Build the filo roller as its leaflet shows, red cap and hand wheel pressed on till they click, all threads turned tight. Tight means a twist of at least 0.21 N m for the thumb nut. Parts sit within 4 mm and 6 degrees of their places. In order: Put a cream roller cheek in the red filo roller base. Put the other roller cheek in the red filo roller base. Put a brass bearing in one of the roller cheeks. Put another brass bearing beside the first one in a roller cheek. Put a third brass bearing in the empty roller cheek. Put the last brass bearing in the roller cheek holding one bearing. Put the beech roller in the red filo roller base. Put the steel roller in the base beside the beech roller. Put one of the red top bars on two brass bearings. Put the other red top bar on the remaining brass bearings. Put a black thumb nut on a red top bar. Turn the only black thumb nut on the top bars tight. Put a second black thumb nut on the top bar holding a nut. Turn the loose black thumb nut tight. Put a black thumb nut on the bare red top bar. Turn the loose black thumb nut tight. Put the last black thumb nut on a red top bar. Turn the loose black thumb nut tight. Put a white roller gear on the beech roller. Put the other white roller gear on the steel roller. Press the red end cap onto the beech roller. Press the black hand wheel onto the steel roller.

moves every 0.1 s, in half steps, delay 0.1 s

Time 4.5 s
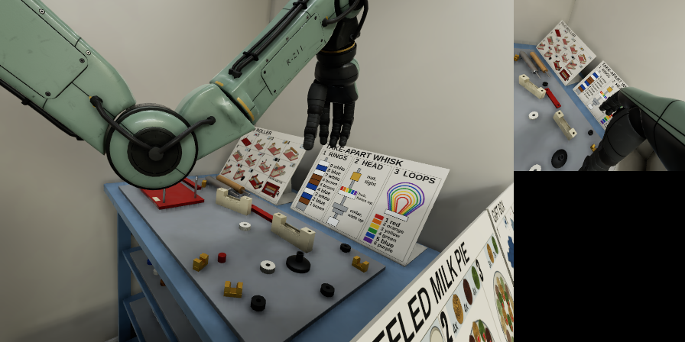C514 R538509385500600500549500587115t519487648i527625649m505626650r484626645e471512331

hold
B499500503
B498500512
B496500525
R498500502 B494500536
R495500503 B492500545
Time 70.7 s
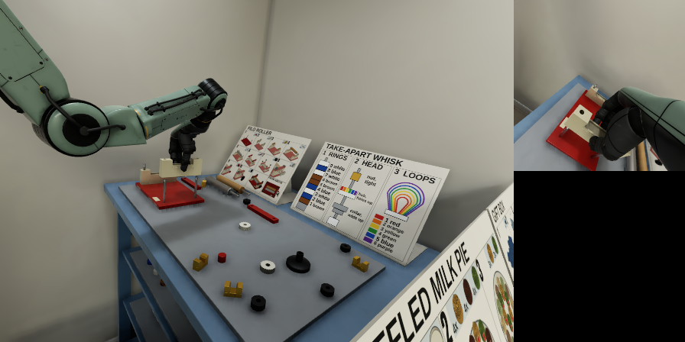C514 R446550452500600500435500576018t519537648i530574650m508574650r487551567e419515367

R502504500
R502512498502498498500
R502520498502496498500
R500526500
R500536500
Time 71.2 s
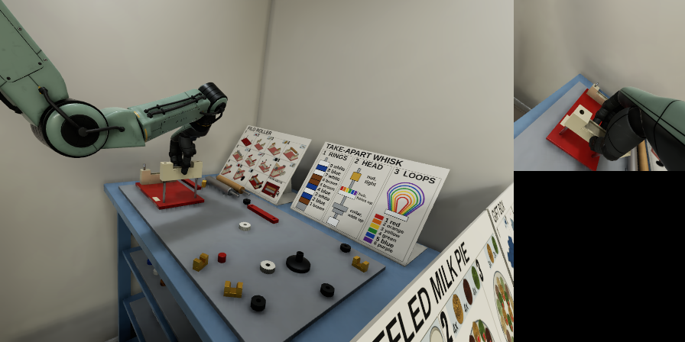C514 R446553452500600501433500575018t519537648i530574650m508574650r487551567e419515366

R500548500
R500556498
R500558498
R500552500
R500540500
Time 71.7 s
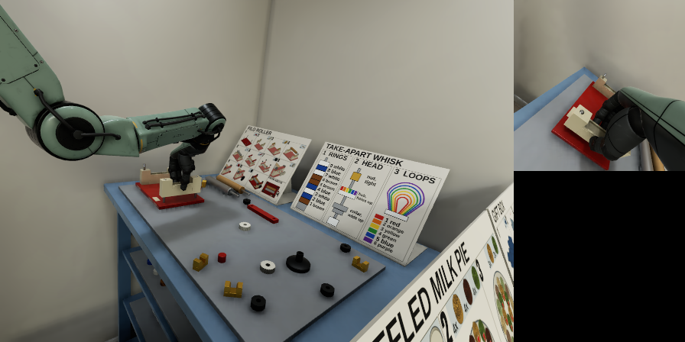C514 R446568452500600501433500575018t519537648i530574650m508574650r487551567e418517365

R498524500
R498510500
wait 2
R500502500t501512497i500494499m500494498
Rt501500500i500499500m500499500
Rt500499500i500501500m500501500
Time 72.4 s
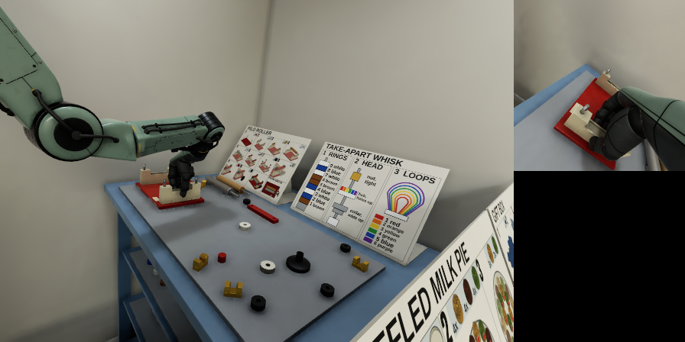C514 R446572452501600501433499575020t520536648i530575650m508574650r487551567e418517364

hold
Rt500500499i500501500m500501500
Rt500499500i500501500m500501500
Rt500496500i500505500m500505500r500500501
Rt500493501i500508500m500509500r500498506
Rt500495500i500506500m500507500r500499506
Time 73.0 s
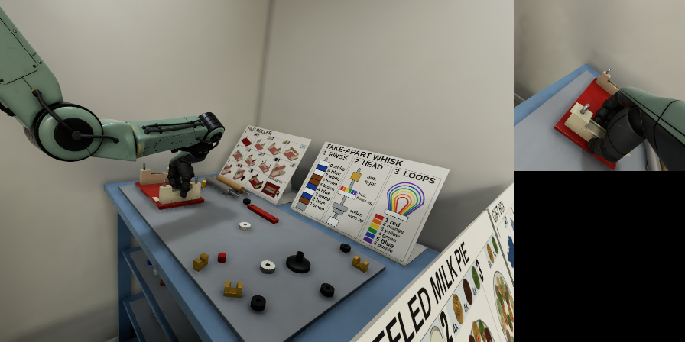C514 R446572452501600501433500575027t519532648i530579650m508578650r487551568e418517364

Rr500499506
Rr500499506
Rr500499505
Rr500499504
hold
